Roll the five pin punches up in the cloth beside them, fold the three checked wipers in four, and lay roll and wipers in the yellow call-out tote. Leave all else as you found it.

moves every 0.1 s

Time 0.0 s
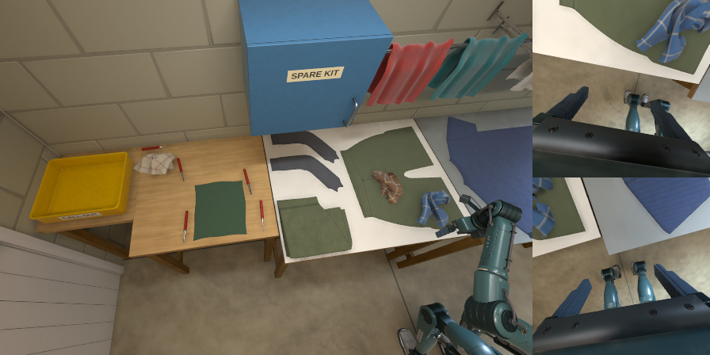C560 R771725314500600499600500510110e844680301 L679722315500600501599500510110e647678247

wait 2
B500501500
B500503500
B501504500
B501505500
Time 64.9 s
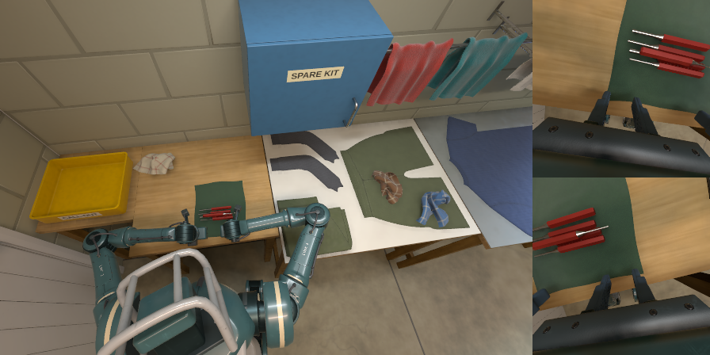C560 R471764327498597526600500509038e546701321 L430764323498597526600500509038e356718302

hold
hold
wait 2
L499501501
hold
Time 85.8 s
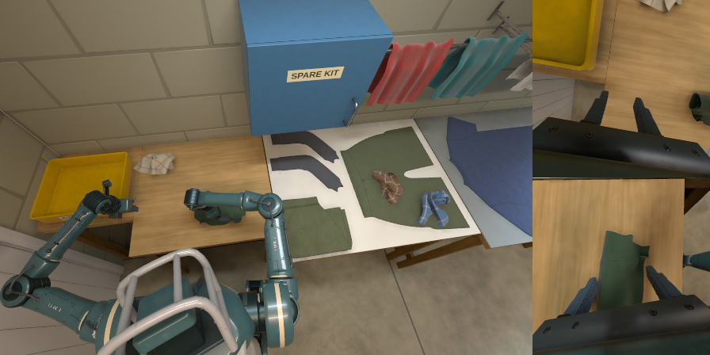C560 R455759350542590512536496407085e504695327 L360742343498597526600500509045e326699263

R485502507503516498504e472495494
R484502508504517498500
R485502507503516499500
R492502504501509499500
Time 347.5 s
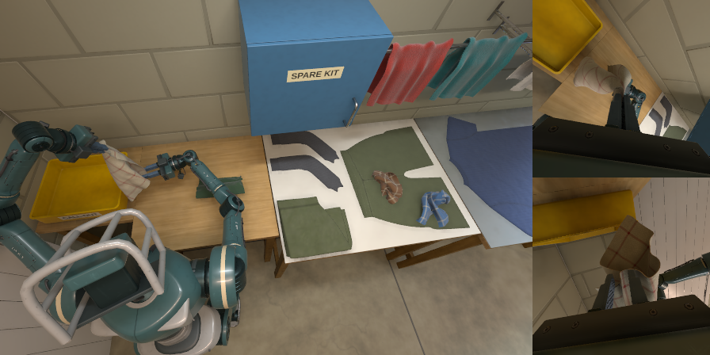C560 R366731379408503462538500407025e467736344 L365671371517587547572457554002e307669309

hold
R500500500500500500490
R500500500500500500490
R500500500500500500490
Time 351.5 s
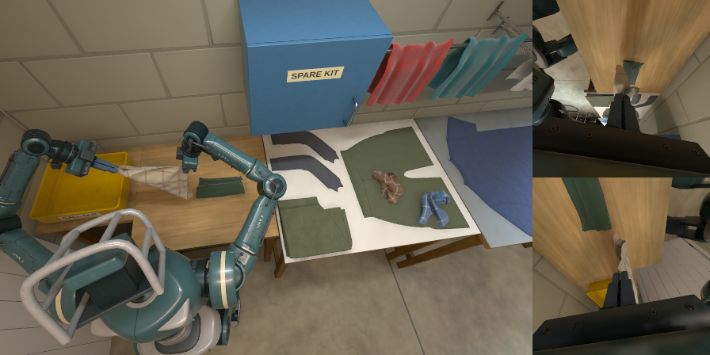C560 R425700366464593493513497401002e506685343 L369687359559580509502488599002e298683305

R508488494503502489500 L502511496493494494500
R506488494502502489500 L501510496494495495500
R505489495502502491500e493478495 L501510496495496495500
R503491495502501492500e495478493 L501509498495495495500
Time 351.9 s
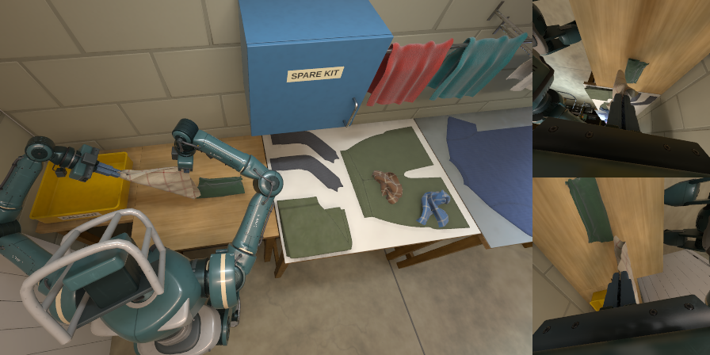C560 R427695364478597497510499401002e502677342 L370692358565576507493497600002e295687302

R503492495502501493500e495482494 L501507498496496496500
R502495498 L500504498498498498500
hold
hold
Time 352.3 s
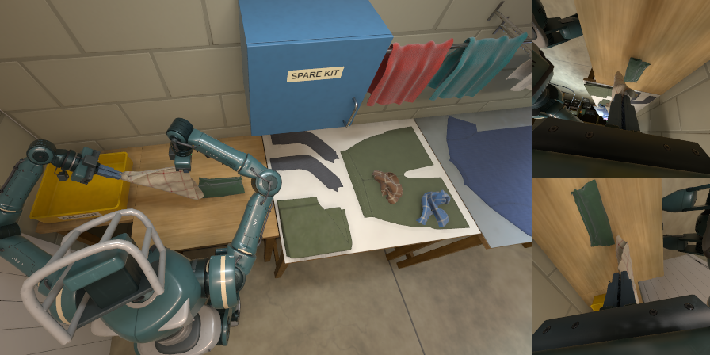C560 R428693363483598498510500400002e501672340 L370693357567574506491500600002e294689301

hold
hold
hold
hold
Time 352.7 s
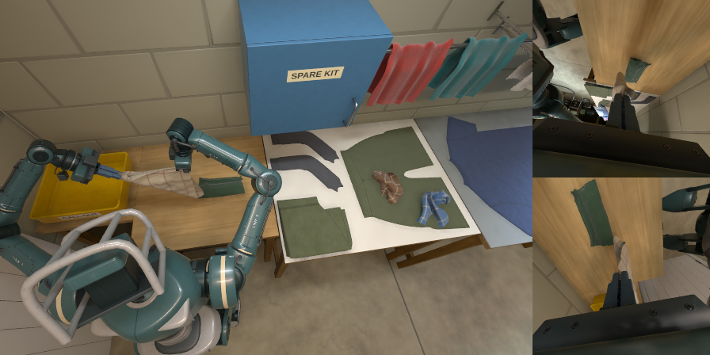C560 R428693363482598498510500400002e501672340 L370693357567574506491500600002e294688301

hold
hold
hold
hold
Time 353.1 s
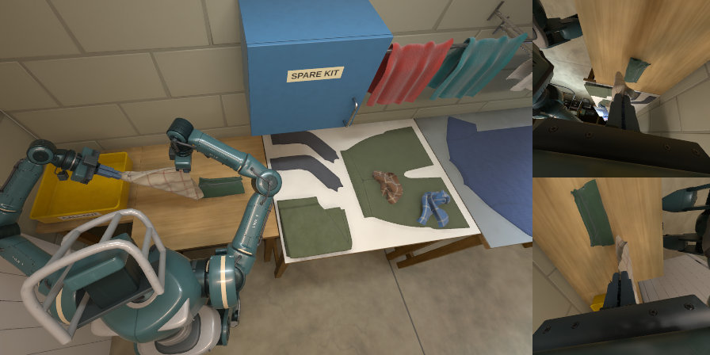C560 R428693363482598498510500400002e501672340 L370693357567574506491500600002e294688301

R501508505e504499498 L499508506
R503517510e506499497 L498516511
R504520513e507504499 L497520513
R504520511 L497519510
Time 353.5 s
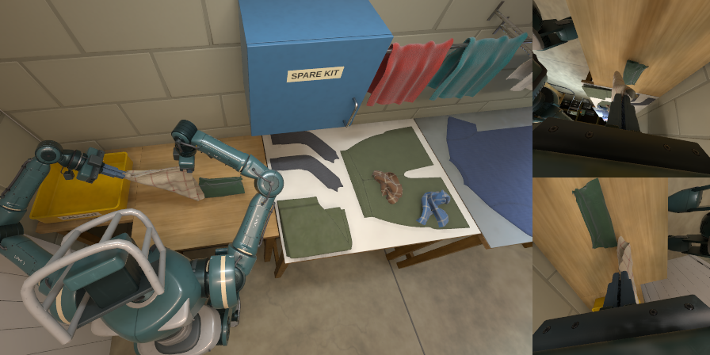C560 R429700367482598498510500400002e503673340 L370700362567574506491500600002e294690302

R503518498 L499517497
R503515483 L501516482
R504513475 L502514474e489504479
R504514474 L501513473
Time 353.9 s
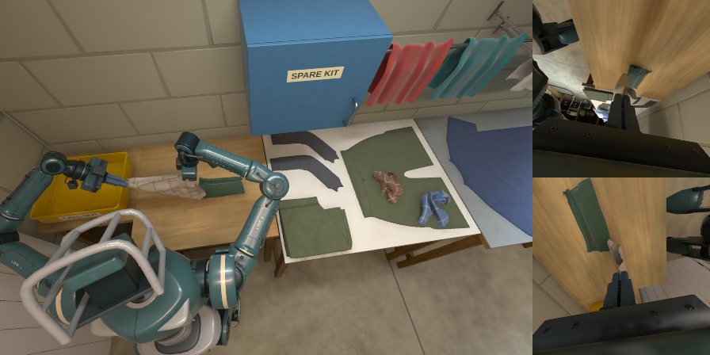C560 R430706361482598498510500400002e507676339 L370706356567574507491499600002e291693297

R504515474 L501514474
R503514474 L502514474499500500500
R503511473498500499500 L502512473497500500500
R504509473496500499500 L502509472495500500500
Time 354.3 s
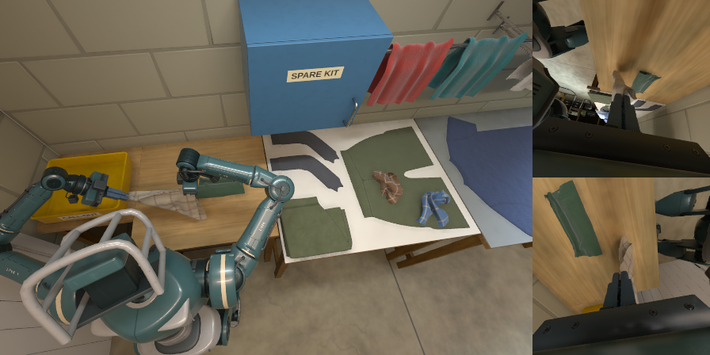C560 R431713348483598497510498400002e512678337 L371712343567574505491502600002e287696288

R504508472495501499500 L502509472495500500500
R504508472495501499500e506500496 L502509471495500500500
R504508472495500499500e506500496 L502508471495500500500
R503509472495500499500e505502498 L502509472495500500500
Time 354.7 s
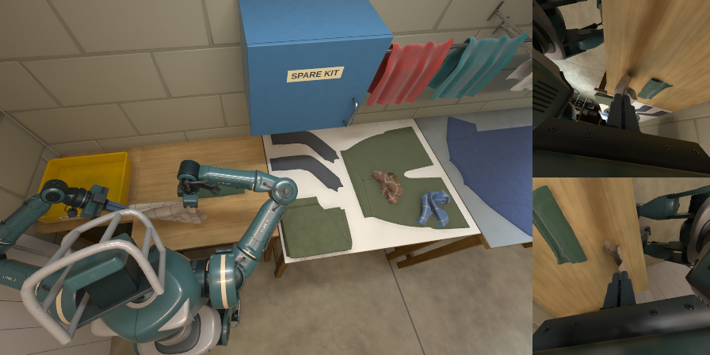C560 R432716336483598490509491401002e514679336 L373716331568574500491509599002e285698281

R503513476494500499500 L501513476494500500500
R503517480492500499500 L501517479492500500500
R503519482492500499500e503517504 L501520481491500500500
R503520482492500499500e502517504 L501520481492500500500
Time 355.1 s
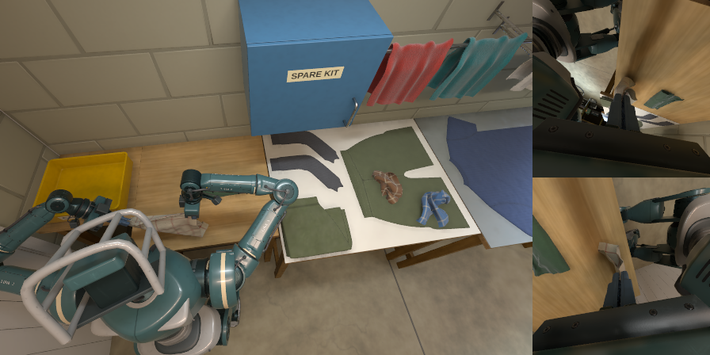C560 R433724327484597480509481402002e516683337 L373723322568573492491519598003e284700275

R502520481492500499500e503512502 L501519481492500499500
R502519482492500499500e502512502 L501519482492500499500
R502520487492500499500e502514502 L501520487492500500500
R502522492493500499500 L500521492492500500500
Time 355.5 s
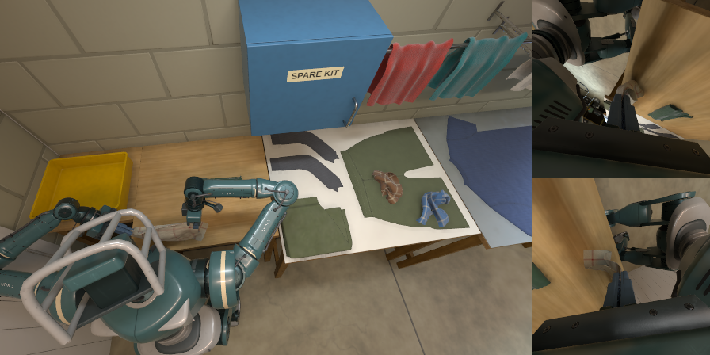C560 R434733321485594469509470405002e517689338 L374732316569571484491530595003e283701271

R501522495493500499500 L500522494493500500500
R501520496493500499500 L500520495494500500500
R501512497 L500512497496500500500
hold
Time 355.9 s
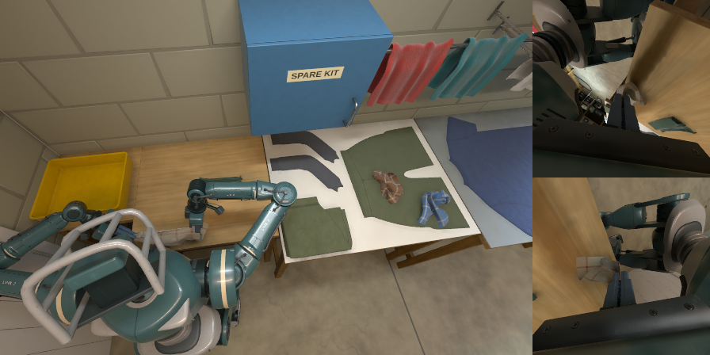C560 R434739320486591462508463408002e517694338 L374739314569569479491537592003e283703272

hold
R500500500
hold
hold
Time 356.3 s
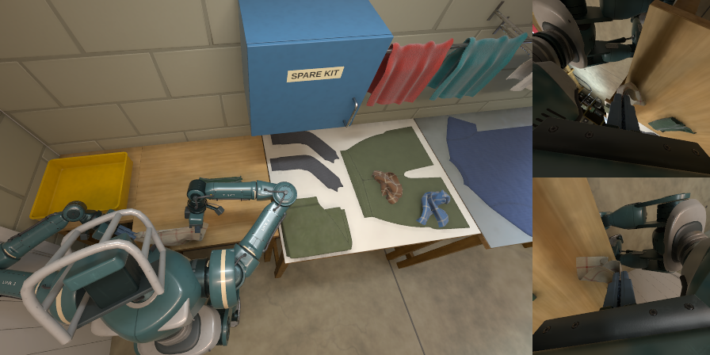C560 R434739319486591462508463408002e517694339 L374739314569569479491537592003e283703272

hold
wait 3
R499492506500500503500 L498485505502502502500
R496485512500500507500 L497470510505504504500
R495485515499500509500 L497465512507506505500
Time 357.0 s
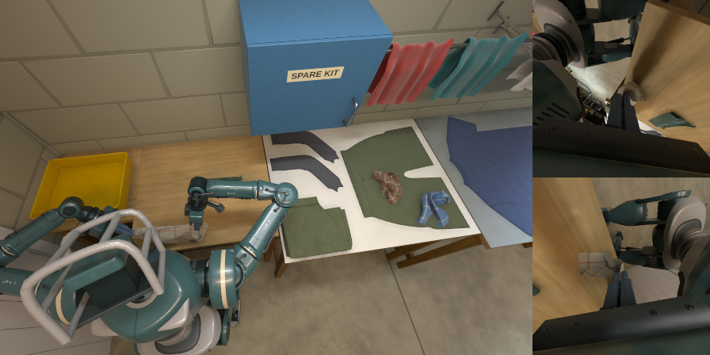C560 R433737321483591462510463407002e518694338 L374734316568571479492535593003e283702275

R494488516499500510500 L497466513508506505500e504487519
R492490517500500510500 L497467515508507505500
R490491518500500511500 L497469516509507505500
R488493520500500512500 L497470517510507505500
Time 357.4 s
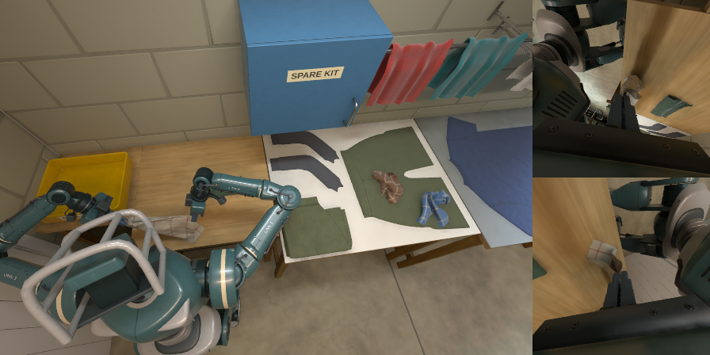C560 R430731330468586462516465408002e520697336 L372717323559579483500521598002e286696284

R487495520500500512500 L497470517510508506500
R485497520500500512500 L497471518510508506500
R483499521500500513500 L497472519511508506500
R481500521500500514500e497510503 L497473520512508507500
